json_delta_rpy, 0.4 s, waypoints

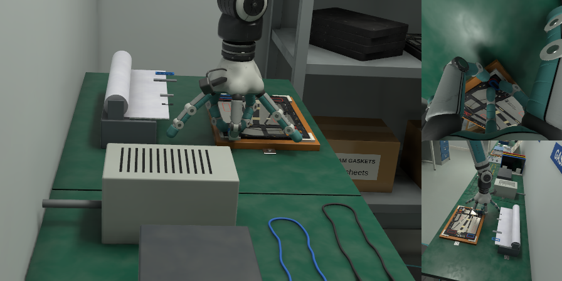R 513 288 18, 0 0 -100, 10 -99 0, 25, tips 0 -19 131, 111 -36 129, 14 16 131, -14 16 131, -115 -38 127. Base. Camera 503 1506 488, 4 -93 -37, -100 -6 6

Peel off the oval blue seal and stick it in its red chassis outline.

{"arm": {"position": {"x": 0.3, "y": -0.4, "z": -0.1}, "thumb": {"thumb_x": 0.0, "thumb_y": -0.5, "thumb_z": 0.4}, "index": {"index_x": 0.2, "index_y": -0.2, "index_z": -0.2}, "middle": {"middle_x": 0.0, "middle_y": 1.0, "middle_z": 0.0}, "ring": {"ring_x": 0.0, "ring_y": 1.0, "ring_z": 0.0}, "little": {"little_x": -0.2, "little_y": 0.0, "little_z": 0.8}}}
